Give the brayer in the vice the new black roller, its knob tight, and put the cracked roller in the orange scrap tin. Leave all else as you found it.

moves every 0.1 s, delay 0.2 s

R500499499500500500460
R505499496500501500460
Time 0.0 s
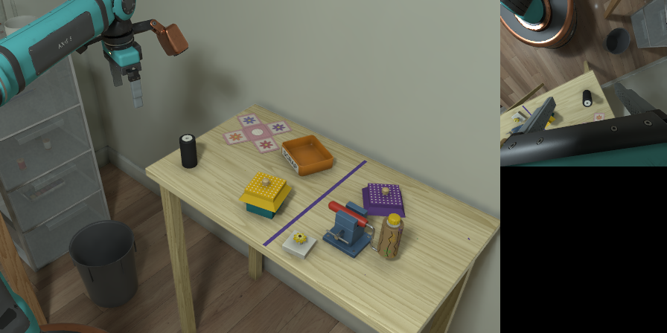C540 R426665521500600500446500584110

R513499492500504500460
R526500484500507500460
R539500478500509500474
R550501473500511500500
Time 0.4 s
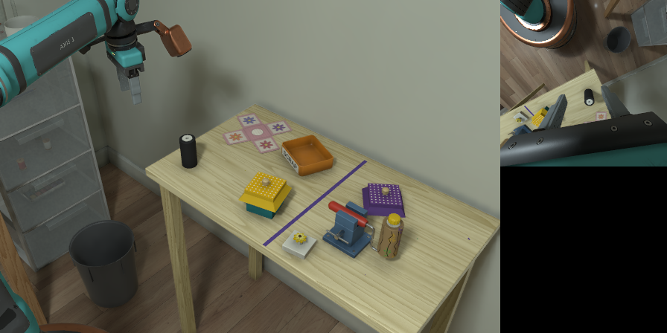C540 R432666517500600500451500587038

R555501470500513500500
R556501469500515499500
R557501469500516499500
R557501469500517499500
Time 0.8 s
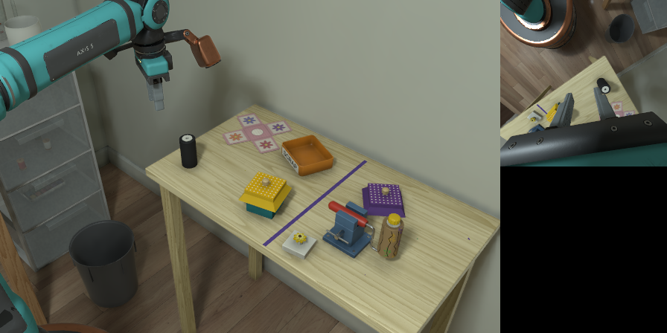C540 R452666507499600501466499594038

R557502469499518499500
R557502469499519499500
R557502469499520499500
R557501469500520499500
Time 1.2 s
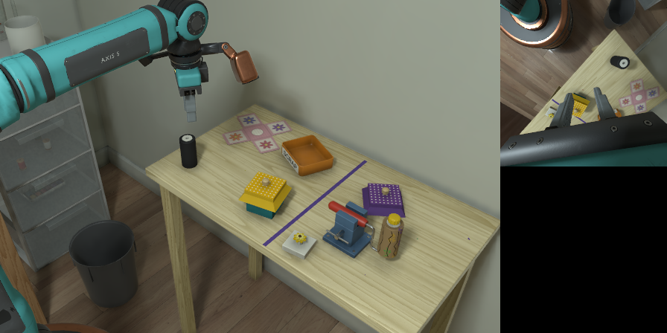C540 R470667497499600500486500599038

R557502469500521499500
R557502469500521499500
R557503469499521499500
R557503469499521499500
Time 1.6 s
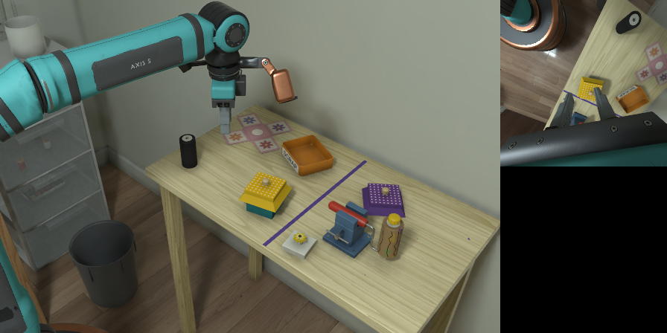C540 R490668486500600501512499599038

R557503470499522499500
R557503470499522500500
R557504470500521500500
R557505470500521499500
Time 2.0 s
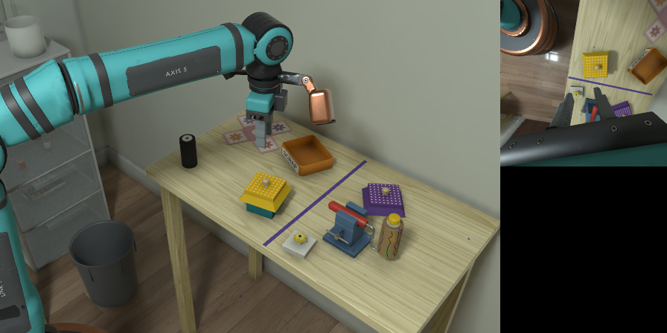C540 R514670473500600500541500591038

R556505470500520499500
R556505470499520499500
R556506470499519500500
R556507470499519500500
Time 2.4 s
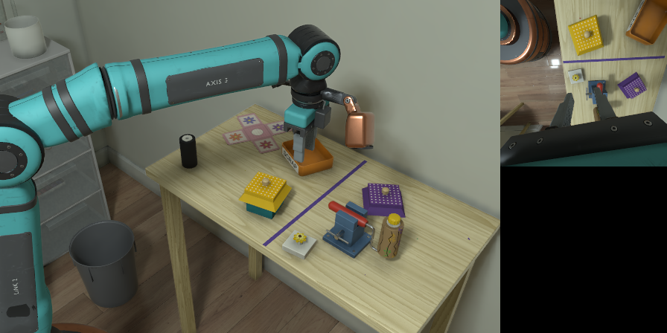C540 R535672462500600501563500578038

R555508470500518500500
R555510471500517499500
R554511471499515499500
R549513474499514499500
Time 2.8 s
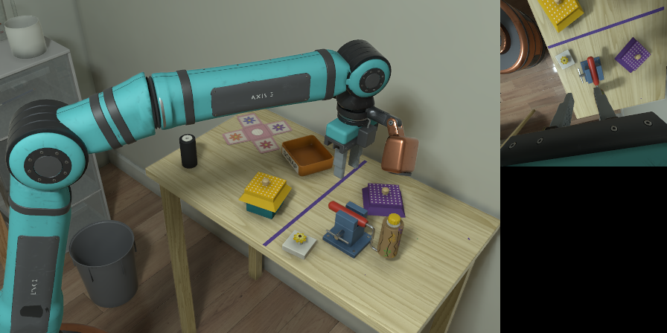C540 R555676451500600501579500562038

R542515477499513500500
R530515484500511500500
R519515490500509499500
R508510496500506499500
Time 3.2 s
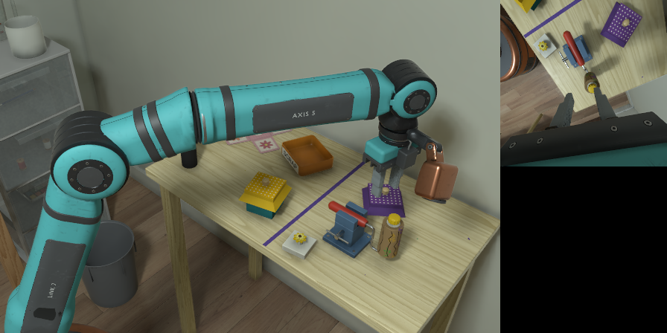C540 R569681444499600500587501550038

R502504498
hold
hold
hold
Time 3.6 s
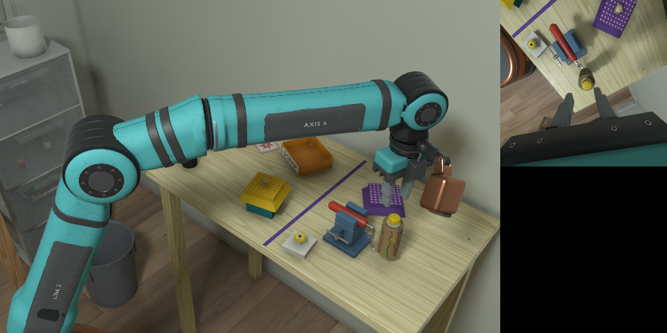C540 R571684442500600500589500545038

hold
hold
R498498501
R497497501
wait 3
R502506500500508500500
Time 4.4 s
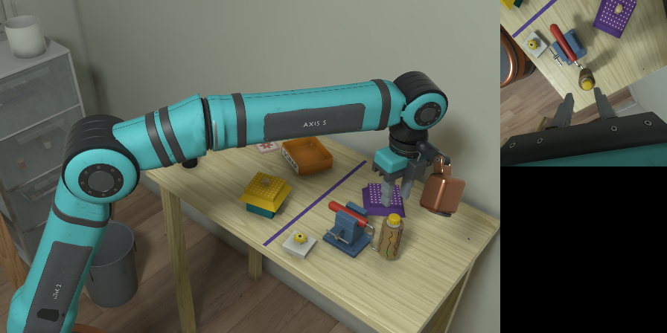C540 R571684443500600500589500545038

R505513500500516500500
R505523500500522500500
R504527500500523500500
R501525500500523500500
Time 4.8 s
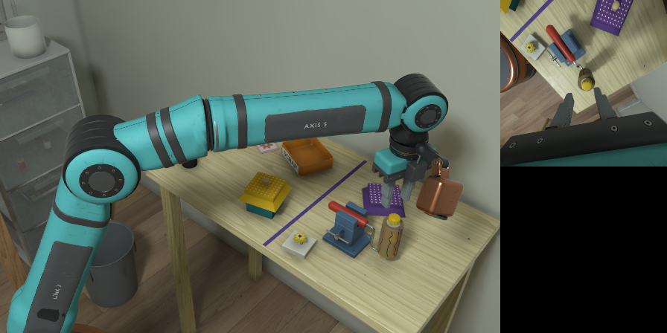C540 R572687443500600500594500534038

R500521500500522500500
R499515500500515500500
R499512500
R499507500
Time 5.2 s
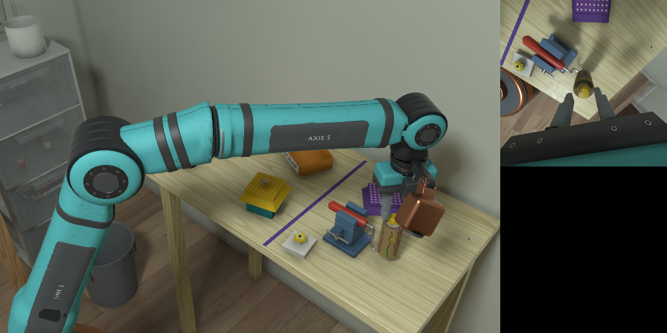C540 R573696442500600500600500506038

hold
R498499501
hold
hold
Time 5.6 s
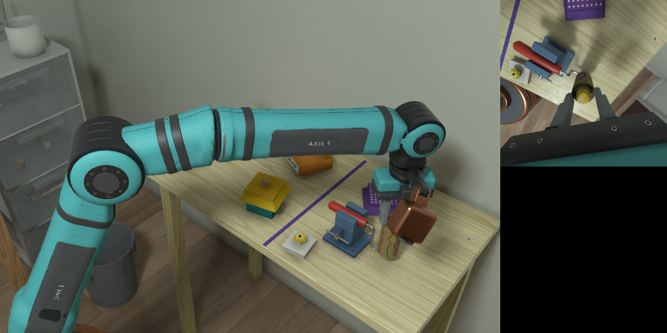C540 R573699442500600500600500503038

R499498500500500500475
hold
hold
hold
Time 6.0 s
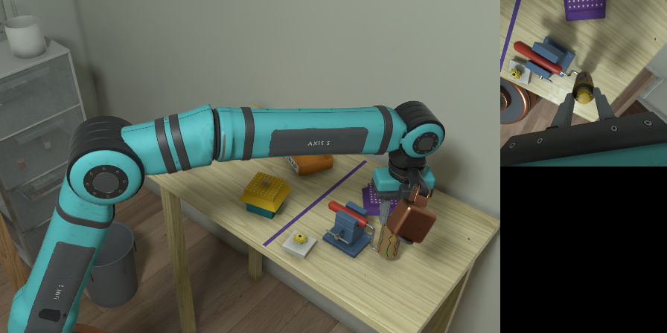C540 R573699443500600500600500503023

R498499500500496499500
R499499500500477499500
R499499500500455500500
R499498500500440500500
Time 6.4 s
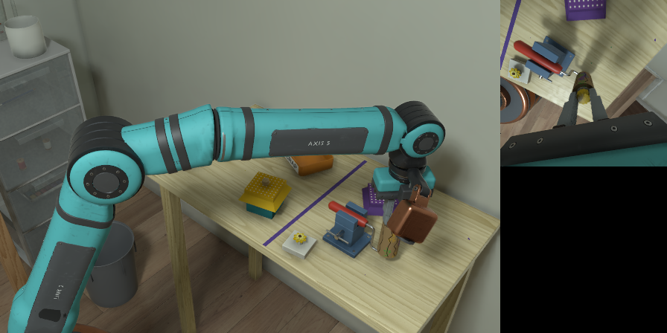C540 R573699443500600500599500511022

R498498500500435499500
R498498500500434499500
R498498500500434500500
R498498500500435500500
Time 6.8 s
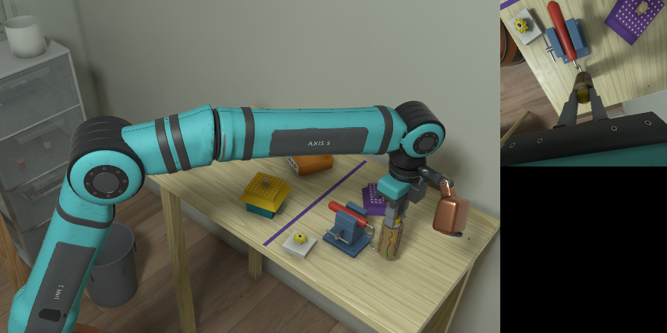C540 R573699443500600500562500578022

R498498500500435500500
R498498500500435500500
R498498500500434500500
R498498500501434500500
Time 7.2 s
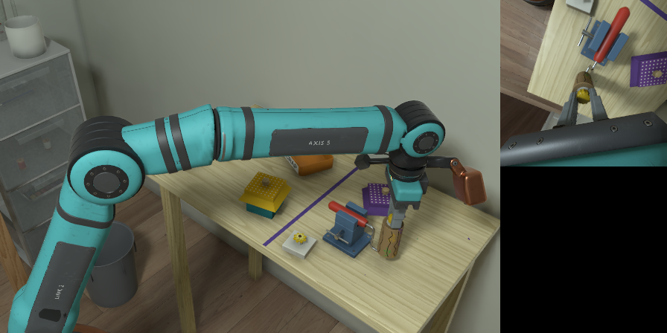C540 R573699443500600500485500599022

R498498500500434500500
R498498500500435500500
R498498500500435500500
R498498500500435500500
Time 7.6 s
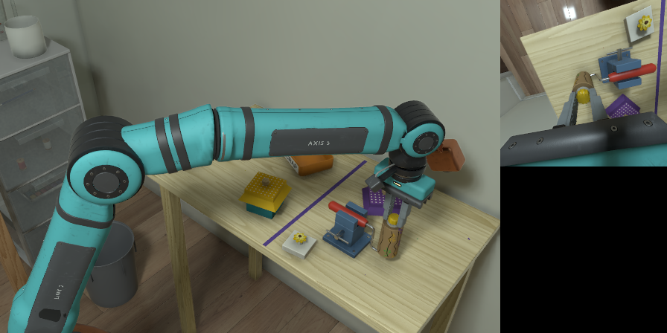C540 R573699443500600500417500555022

R498498499500434500500
R498498499500434500500
R498498499500435500500
R498498500500435500500
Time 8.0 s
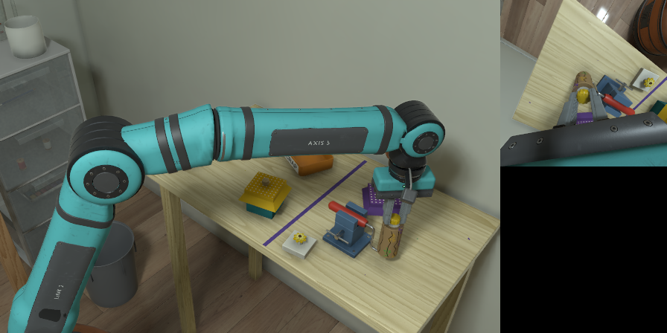C540 R573699443500600500403500476022

R499497500500435500500
R499496500500434500500
R499496500500438500500
R499496500500458500500
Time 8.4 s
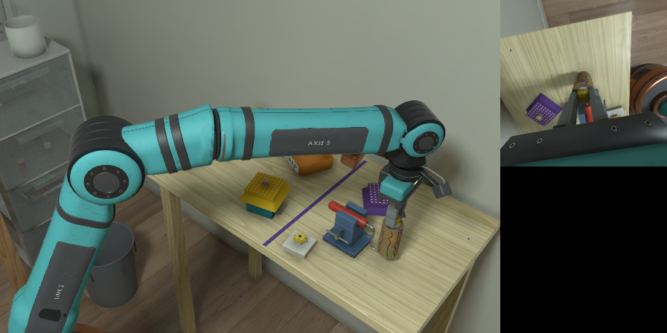C540 R573699443500600500452500412022

R499496500500480500500
hold
hold
hold
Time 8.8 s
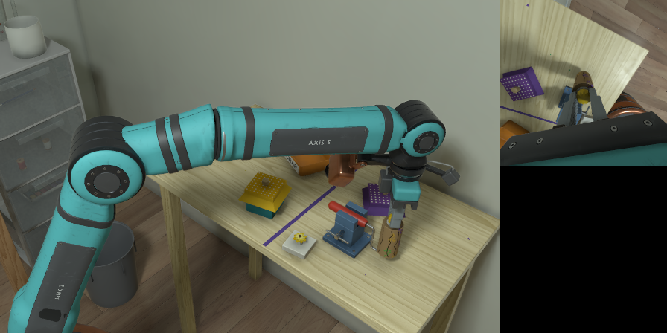C540 R573699443499600500488500401022

R499498500500500500500
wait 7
R499497500500502500510
R499496500500507499509
R499497500500526499500
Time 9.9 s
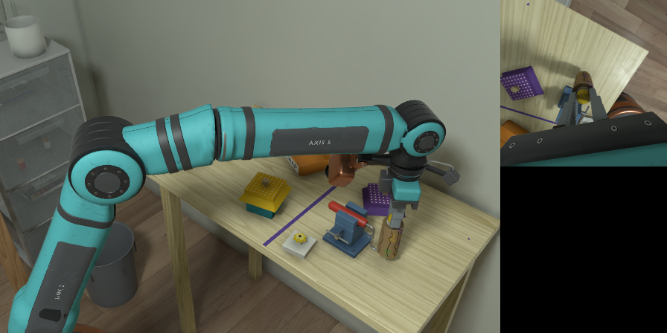C540 R573699443499600499487499401028

R498499500500546499500
R498500500500560500500
R498500500501564500500
R499500500501565500500
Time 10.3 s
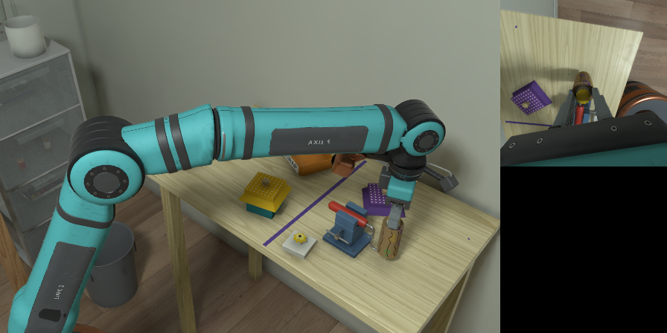C540 R573698442500600499443499418031

R499500500500566500500
R499499501500566500500
R499499501500566499500
R498498500500565499500
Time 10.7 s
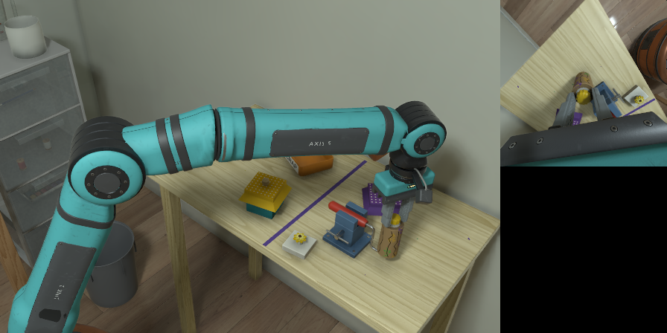C540 R573699442499600500401499486031

R498498500500565499500
R499498500500565500500
R499499501500565500500
R499499500500566500500
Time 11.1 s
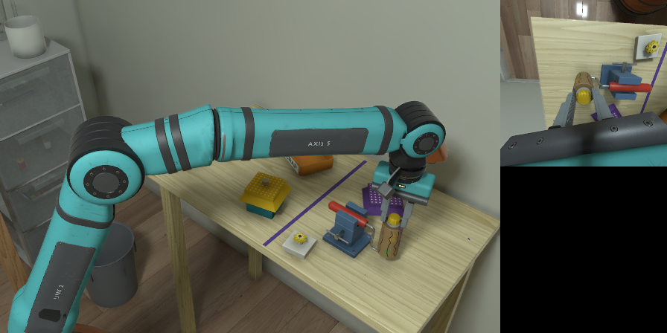C540 R573699442500600501423499564031

R498498500499566500500
R498498500499565500500
R499498501499565500500
R499499501499565500500
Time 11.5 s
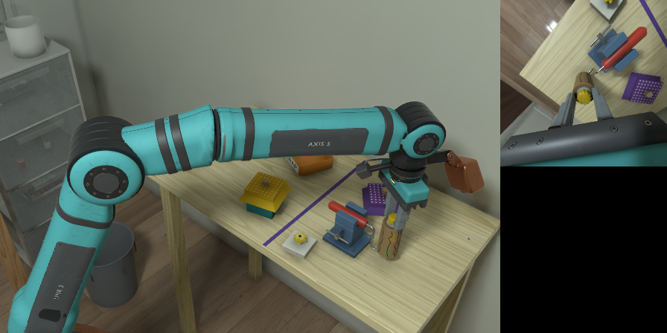C540 R573699442500600501495499600031

R499498500499566500500
R499498500500565500500
R499498500500565499500
R499499500499565500500
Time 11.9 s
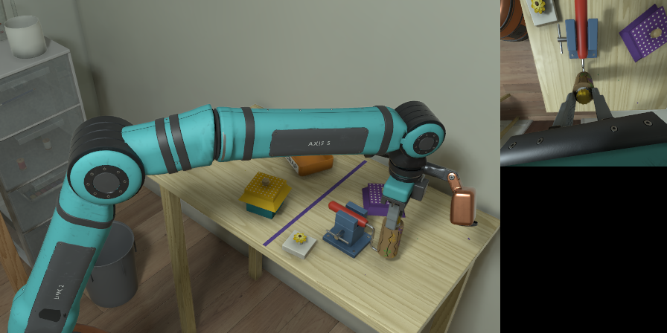C540 R573699442500600501577500564031

R498499501499566500500
R499499501500566500500
R498498500500565500500
R499498500500565500500
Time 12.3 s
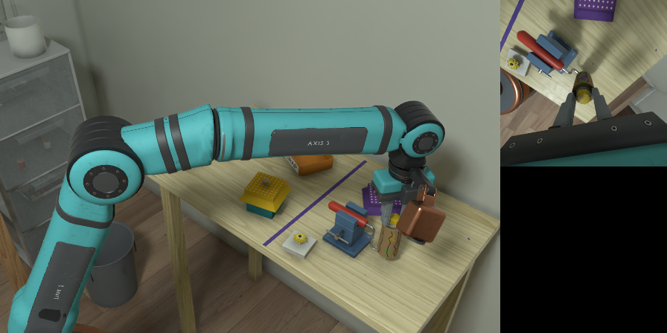C540 R573699443500600500600500496031

R499498500500562501500
R499499500500543500500
R499499500500517500483
R498498500500483500500
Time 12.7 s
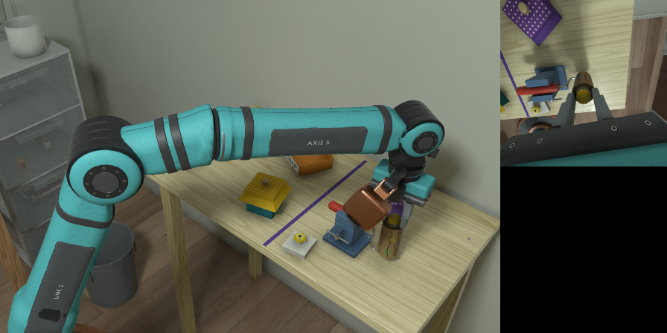C540 R573699442500600500571500430031

R499498500500456500500
R499498500500439500500
R499498500500434500500
R499498500500434500500
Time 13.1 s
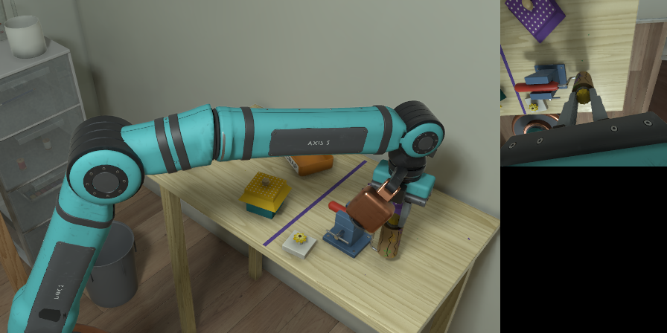C540 R573699442500600500593500463022

R499498500500434500500
R498498500500434500500
R498498500500434500500
R498498500500434500500
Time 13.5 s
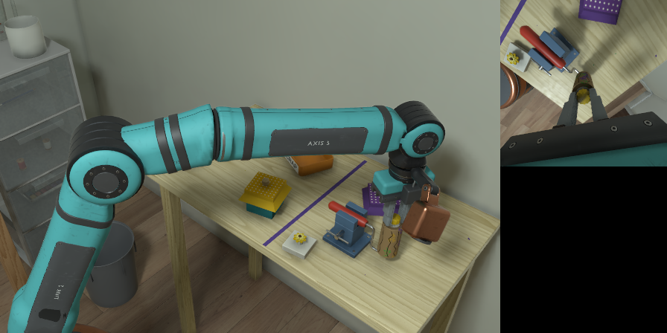C540 R573699443500600500590500544022

R498498500500434500500
R498498500500434500500
R498498500500434500500
R498498500500434500500
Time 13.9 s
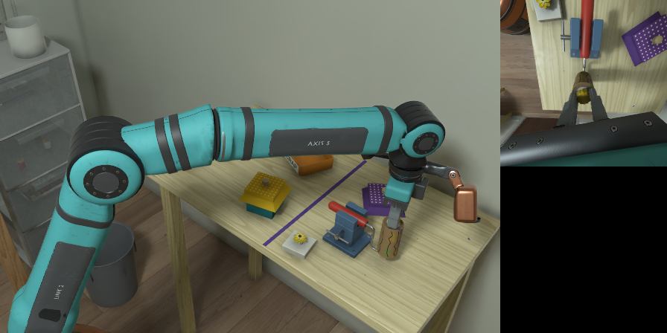C540 R573699443500600500527500596022

R498498500500434500500
R498498500500435500500
R498498500500435500500
R498498500500434500500
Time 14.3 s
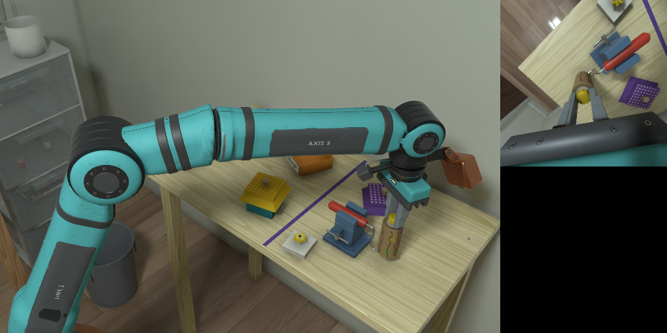C540 R573699443500600500439500579022

R498498500500434500500
R498498499500434500500
R498498499500434500500
R498498499500434500500
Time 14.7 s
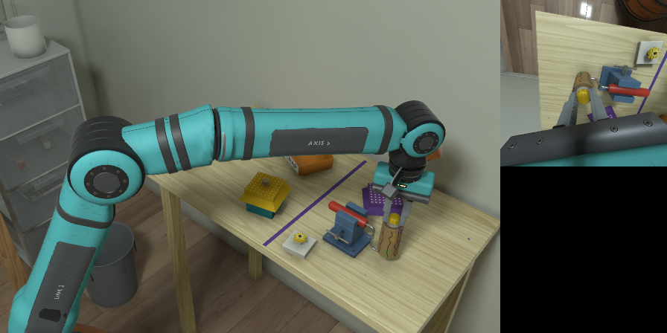C540 R573699443500600500402500518022

R498497499500434500500
R499497499500434500500
R499496500500434500500
R499496500500434500500
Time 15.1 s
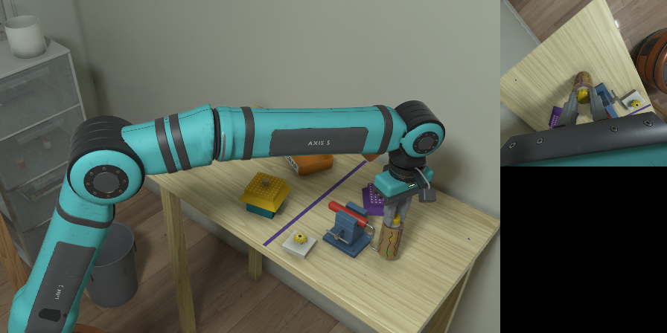C540 R573699443500600500427500431022

R499495500500438500500
R499495500500458500500
R499495500500480500500
hold
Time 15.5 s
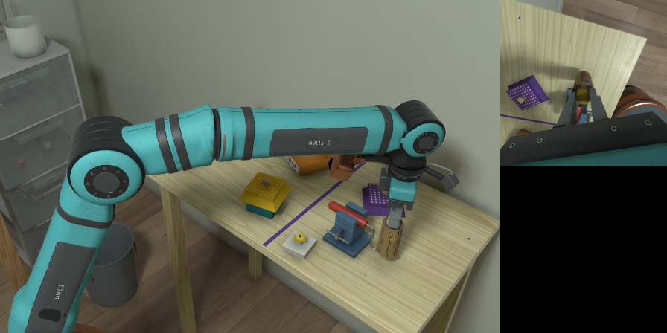C540 R573699443500600500483500401022

R499495500500499500500
hold
hold
R499498500
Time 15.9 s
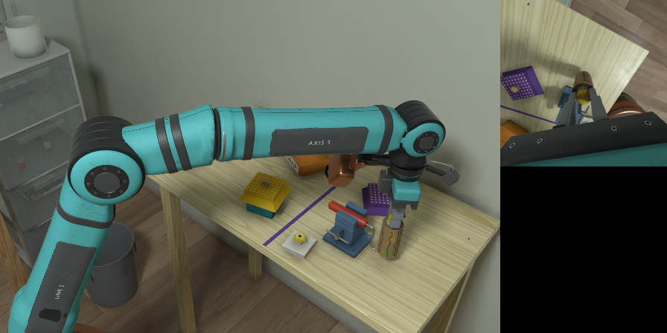C540 R573699443499600500488500401022

hold
hold
R499498500500500500500
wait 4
R499498500500501500510
R499497500500502499509
R499496500501507499500
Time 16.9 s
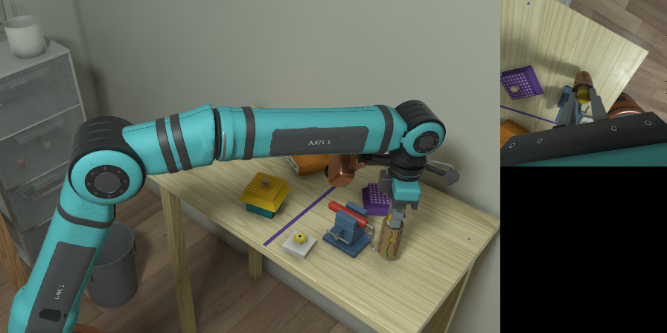C540 R573699443499600499488499401024

R498496500501526499500
R498498500500547500500
R499499501500560500500
R499500501500565500500
